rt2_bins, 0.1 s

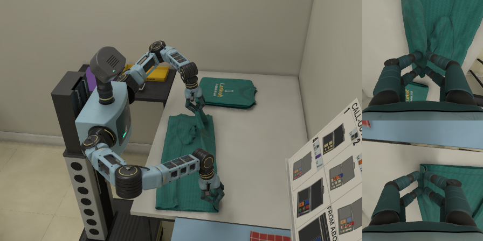R 545 -238 66, 23 0 -97, -97 -8 -23, 3, tips 19 -10 129, 19 9 129, -19 8 129, -19 -8 129. L 415 237 167, 16 0 -99, -98 -8 -16, 0, tips 19 8 128, 19 -8 129, -19 -8 129, -19 8 128. Base. Camera 597 -1275 1270, -14 78 -61, 99 15 -3

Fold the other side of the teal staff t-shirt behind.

0 125 128 127 128 127 128 255 128 128 128 128 128 128 128 128 128 128 128 128 121 127 122 128 130 128 255 128 128 128 128 128 128 128 128 128 128 128 128 128 128 128
